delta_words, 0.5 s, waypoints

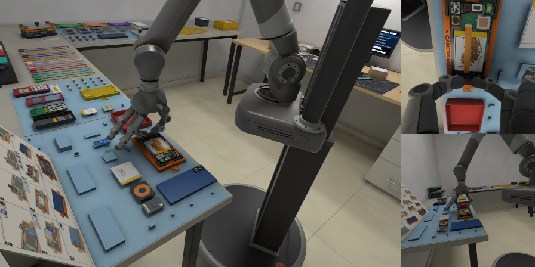R -129 497 701, -1 100 -1, -78 -2 -62, 13, tips 0 -19 158, 30 123 159, 0 17 160, -30 125 157. Base. Camera 534, 6 56 83, 99 -10 0

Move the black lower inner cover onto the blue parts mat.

R down 9 tipaway 0 close 5t500504499i500502498m500496500r500500500 B500500500
